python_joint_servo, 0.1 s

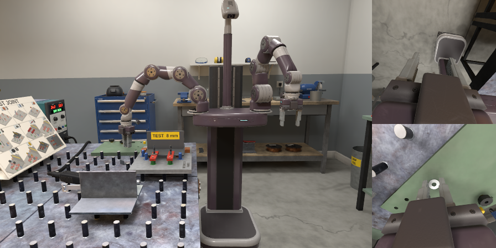R joints 87 41 32 76 0 30 -57, 81 -628 56, 0 -2 -100, -50 -87 2, 25. L joints 15 -15 47 106 0 43 -17, 328 261 232, -1 0 -100, -3 -100 0, 65. Torso joints 687. Base. Camera 1570 -211 481, -98 -3 -19, -3 100 -2
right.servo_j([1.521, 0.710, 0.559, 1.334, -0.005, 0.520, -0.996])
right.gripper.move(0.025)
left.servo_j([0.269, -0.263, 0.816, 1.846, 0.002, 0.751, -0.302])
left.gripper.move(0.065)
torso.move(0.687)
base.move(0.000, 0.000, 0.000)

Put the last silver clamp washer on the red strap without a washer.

right.servo_j([1.460, 0.593, 0.578, 1.433, -0.006, 0.528, -0.935])
right.gripper.move(0.014)
left.servo_j([0.270, -0.262, 0.816, 1.846, 0.003, 0.751, -0.304])
